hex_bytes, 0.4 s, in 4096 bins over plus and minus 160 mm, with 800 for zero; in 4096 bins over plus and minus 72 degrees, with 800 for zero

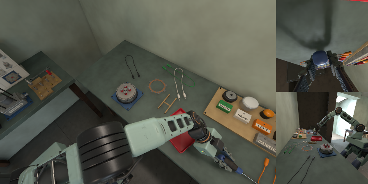R 334 649 27, 64 60 -47, 59 1 81, 31. Base. Camera 689, -7 84 53, 100 9 0

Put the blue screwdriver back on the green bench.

89D80485C80080A7FFFDD800800800
